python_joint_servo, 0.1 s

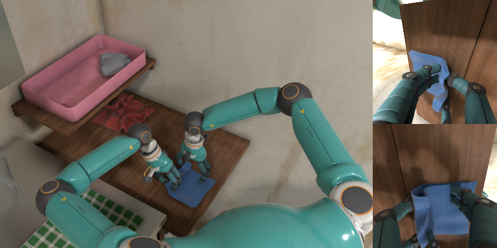R joints 117 33 -107 85 -74 61 28, 503 -9 843, 2 1 -100, -74 -68 -2, 63, tips 0 -41 146, 12 39 147, -12 39 147. L joints 80 52 -62 97 -79 77 102, 449 66 860, -23 -39 -89, 66 61 -44, 1, tips 0 22 145, 12 4 144, -12 5 144. Torso joints 443. Base. Camera -285 261 1848, 70 -22 -68, -29 -96 2
right.servo_j([2.038, 0.575, -1.860, 1.483, -1.292, 1.061, 0.480])
right.gripper.move(0.063)
right.move_thumb(0.000, -0.041, 0.146)
right.move_index(0.012, 0.039, 0.147)
right.move_middle(-0.012, 0.039, 0.147)
left.servo_j([1.400, 0.905, -1.074, 1.690, -1.373, 1.337, 1.774])
left.gripper.move(0.001)
left.move_thumb(0.000, 0.022, 0.145)
left.move_index(0.012, 0.004, 0.144)
left.move_middle(-0.012, 0.005, 0.144)
torso.move(0.443)
base.move(0.000, 0.000, 0.000)

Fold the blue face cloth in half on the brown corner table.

right.servo_j([2.041, 0.580, -1.862, 1.497, -1.295, 1.058, 0.488])
right.gripper.move(0.066)
right.move_thumb(0.000, -0.043, 0.146)
right.move_index(0.012, 0.041, 0.147)
right.move_middle(-0.012, 0.042, 0.147)
left.gripper.move(0.000)
left.move_thumb(0.000, 0.011, 0.141)
left.move_index(0.012, 0.010, 0.141)
left.move_middle(-0.012, 0.011, 0.141)
